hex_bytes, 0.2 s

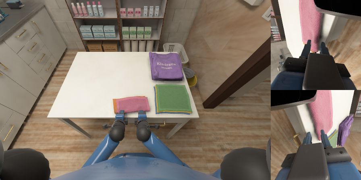R 41 741 313, 0 67 74, 0 -74 67, 34. L -92 741 313, 0 67 75, 0 75 -67, 34. Base. Head 0 55. Camera 1582, 0 82 57, 100 0 0

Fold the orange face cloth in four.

7EB8307B1866804801A397F27DD7B977B7FE800A24800800800800800
